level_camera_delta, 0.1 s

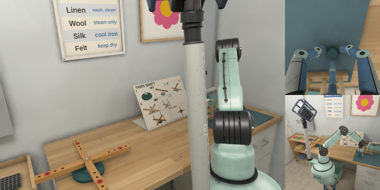R 485 584 1179, 0 100 0, -100 0 -1, 42, tips 0 -29 146, 25 14 146, -25 14 146. Base. Camera 618, -1 31 95, 100 4 0

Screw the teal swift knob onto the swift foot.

R500507500500500500483t500510497i488493496m512493496
